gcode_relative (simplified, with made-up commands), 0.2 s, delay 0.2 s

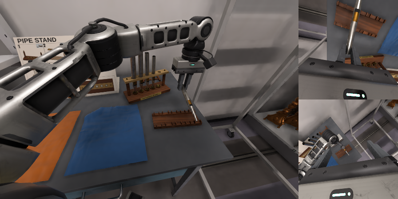R 428 -111 1279, 57 0 -82, 0 -100 0, 110. L 528 4 945, -2 3 -100, -44 89 3, 16. Base. Camera 121 26 1192, 73 23 -64, 30 -95 0

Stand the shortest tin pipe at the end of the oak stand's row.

T2 G91 G1 X14.2 Y14.9 Z32.0 A6.5 B-9.9 C1.9 S12.5
